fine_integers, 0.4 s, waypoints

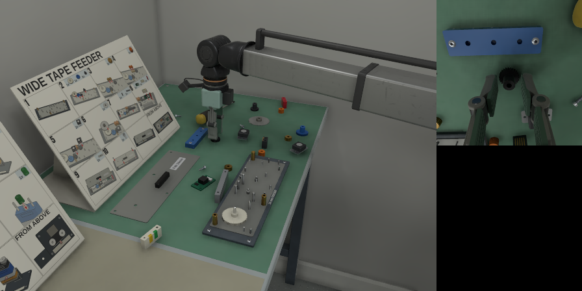R 939 -264 30, 0 0 -100, 0 -100 0, 29. Base. Camera 578 673 561, 30 -81 -50, -94 -35 0
93863,-26422,3033,31414,20,5,2891,0,0,0

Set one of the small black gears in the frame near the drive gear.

93863,-26421,2233,31412,20,17,2890,0,0,0
